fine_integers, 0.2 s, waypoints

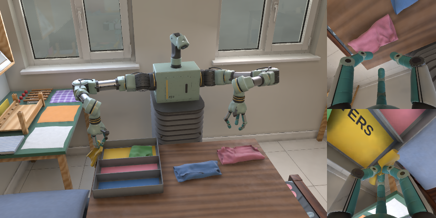R 342 -489 88, 0 0 -100, 22 -98 0, 2, tips 0 -10 146, 5 5 146, -9 4 145. L 420 256 190, 0 0 -100, -1 -100 0, 46, tips 0 31 147, 27 -15 147, -27 -16 147. Base. Camera 1638 -288 973, -88 11 -47, 13 99 -2
34248,-48867,8826,-31223,-3416,-49,188,0,-963,14616,546,504,14595,-890,399,14481,41955,25594,18988,-31387,97,34,4597,0,3100,14679,2703,-1544,14688,-2654,-1569,14682,0,0,0

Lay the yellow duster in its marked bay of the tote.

34309,-46905,8768,-32129,-2951,-9,2453,0,1433,13058,-2214,-1267,12152,1861,-1039,12341,41954,25597,18988,-31407,96,32,4615,0,3107,14677,2637,-1517,14690,-2660,-1580,14677,0,1,-3
